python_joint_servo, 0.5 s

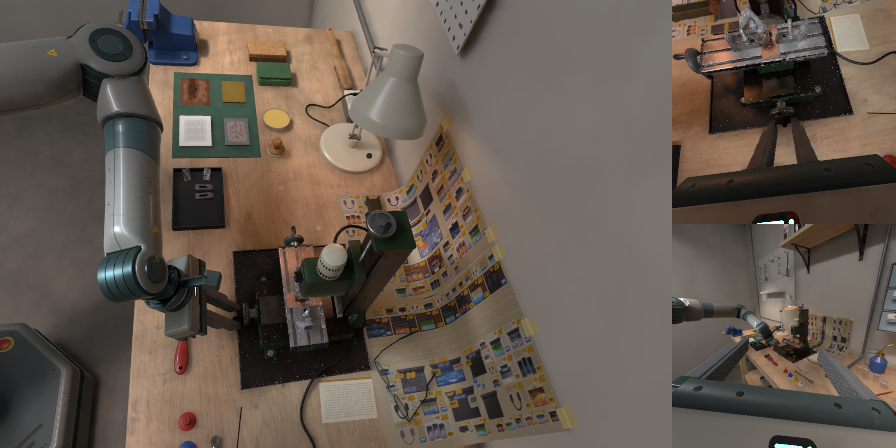R joints 55 19 -21 80 -64 84 -43, 663 -34 1219, -16 98 -7, 97 15 -18, 128. L joints 60 77 -79 120 44 -78 -84, 536 537 903, 35 35 -87, 71 -71 0, 26. Torso joints 757. Camera 724 351 1698, -16 52 -84, 81 56 19
right.servo_j([0.962, 0.334, -0.366, 1.388, -1.118, 1.465, -0.744])
right.gripper.move(0.128)
left.servo_j([1.042, 1.342, -1.381, 2.092, 0.768, -1.365, -1.471])
left.gripper.move(0.026)
torso.move(0.757)

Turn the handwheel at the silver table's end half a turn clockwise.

left.servo_j([1.076, 1.460, -1.295, 2.152, 0.913, -1.362, -1.259])
